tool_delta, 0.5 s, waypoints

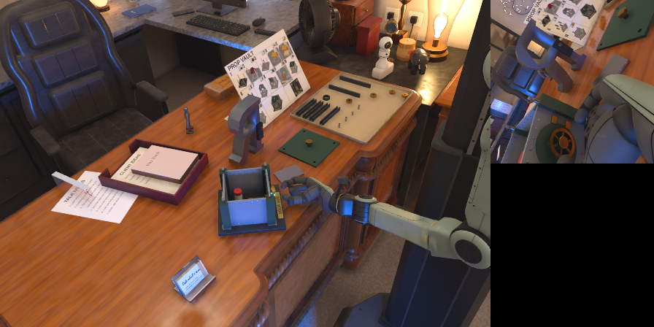R 47 908 912, -100 5 -3, -2 28 96, 34, tips 21 20 133, 21 93 135, 8 52 90, -13 48 80. Base. Camera 983, -5 65 76, 100 8 0

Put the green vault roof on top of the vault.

R532491475482437499501t500499500i500500500m500500500r500500500
